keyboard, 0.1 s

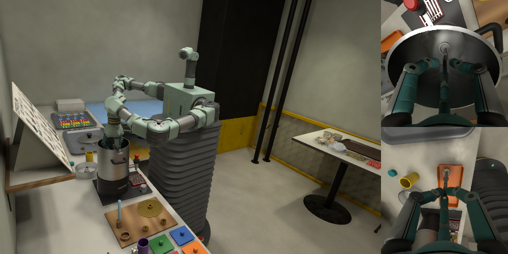R -426 648 1407, -10 99 -7, 99 11 2, 7, tips 0 -10 146, 10 6 147, -11 6 147. L -323 574 1066, -1 100 2, 56 2 -82, 24, tips 0 20 147, 18 -10 147, -18 -10 147. Base. Camera 1573, 4 35 94, 99 -12 0

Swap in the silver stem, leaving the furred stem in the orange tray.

R> d6 f1 s10 x7 L> r9
